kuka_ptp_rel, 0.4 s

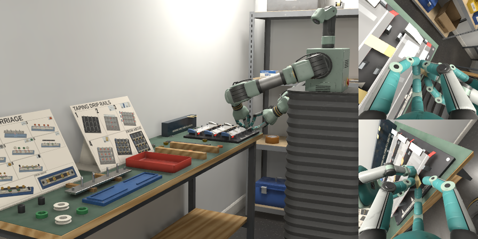R joints 48 25 -99 133 48 -146 -25, 420 -83 40, 81 -4 -58, -58 3 -81, 18, tips 0 -16 147, 17 9 147, -14 8 147. L joints 69 17 -89 86 -101 64 -72, 464 -86 36, -16 -58 -80, -36 -72 59, 1, tips 0 9 146, 11 2 147, 0 -4 144. Torso joints 436. Base. Camera -338 2470 505, 43 -89 -16, -90 -43 0

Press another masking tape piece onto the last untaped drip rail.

R: PTP_REL {A1 -4.54, A2 -0.39, A3 3.13, A4 2.72, A5 1.62, A6 -6.66, A7 0.70}
R: GRIP(16.9)
L: GRIP(0.0)
